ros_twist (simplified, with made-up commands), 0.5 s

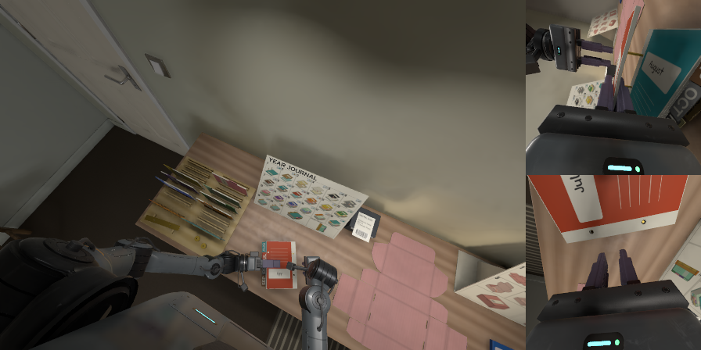R 244 -156 100, -2 3 -100, 88 47 0, 24. L 203 -44 90, 46 -88 -9, -4 8 -100, 8. Base. Head 29 68. Camera 210 27 982, 33 18 -93, 48 -88 0

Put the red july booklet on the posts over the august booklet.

right_twist: {linear: {x: 0.000, y: 0.000, z: 0.000}, angular: {x: 0.00, y: 0.00, z: 0.00}}
right_gripper: {position: 0.024}
left_twist: {linear: {x: 0.001, y: -0.001, z: -0.061}, angular: {x: 0.13, y: 0.07, z: 0.00}}
left_gripper: {position: 0.005}
cmd_vel: {linear: {x: 0.000, y: 0.000}, angular: {z: 0.000}}
head: {pan: 0.00, tilt: 0.00}
